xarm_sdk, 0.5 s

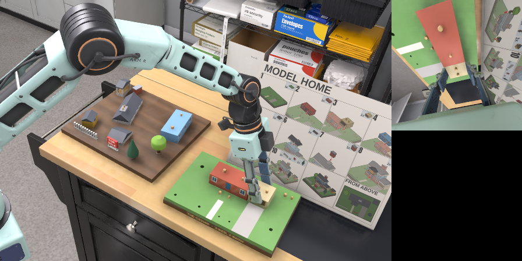R 633 -237 68, 13 -31 -94, 92 40 0, 53. Base. Camera 53 -676 865, 47 58 -66, 81 -59 6
arm.set_servo_cartesian([633.3, -237.0, 67.8, -179.9, 19.7, 113.7])
arm.set_gripper_position(325)
base.move(0.0, 0.0, 0.0)

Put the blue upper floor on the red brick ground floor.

arm.set_servo_cartesian([633.3, -236.9, 66.5, -179.8, 19.7, 113.8])
arm.set_gripper_position(419)
